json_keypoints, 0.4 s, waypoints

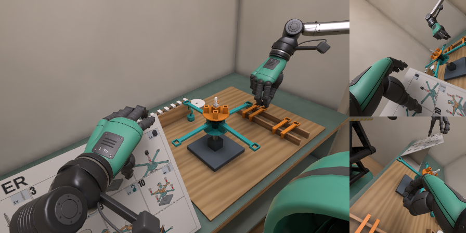R 427 -196 166, -3 6 -100, -7 100 6, 0, tips 16 44 120, 23 56 123, 6 56 122, -10 40 63, -21 39 57. L 405 250 266, 54 -39 -74, -34 70 -62, 96, tips 15 12 123, 21 -106 124, 4 -106 125, -13 -107 122, -28 -104 102. Base. Camera 75 360 565, 70 -43 -57, -57 -82 -9
{"right": {"points": [430.2, -202.4, 285.8, 427.8, -205.6, 165.4, 426.4, -185.6, 166.6], "thumb": [16.4, 43.7, 120.3], "index": [22.7, 56.2, 123.3], "middle": [6.1, 55.6, 122.5], "ring": [-9.8, 40.3, 62.7], "little": [-21.3, 39.4, 56.6]}, "left": {"points": [340.4, 297.7, 355.2, 385.6, 291.2, 230.0, 425.3, 209.6, 302.2], "thumb": [15.1, 12.0, 123.1], "index": [21.1, -105.7, 124.2], "middle": [4.0, -106.2, 125.3], "ring": [-12.5, -106.9, 121.5], "little": [-28.1, -104.4, 102.2]}, "base": [0.0, 0.0, 0.000]}

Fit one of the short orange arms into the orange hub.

{"right": {"points": [417.2, -241.9, 259.4, 421.2, -251.7, 138.3, 397.4, -222.0, 141.2], "thumb": [15.1, 30.1, 124.9], "index": [24.2, 63.2, 125.9], "middle": [6.3, 63.4, 125.7], "ring": [-9.8, 40.1, 65.7], "little": [-21.3, 39.3, 59.1]}, "left": {"points": [340.2, 297.6, 355.4, 385.4, 291.2, 230.1, 425.1, 209.6, 302.4]}, "base": [-0.1, 0.1, 0.000]}
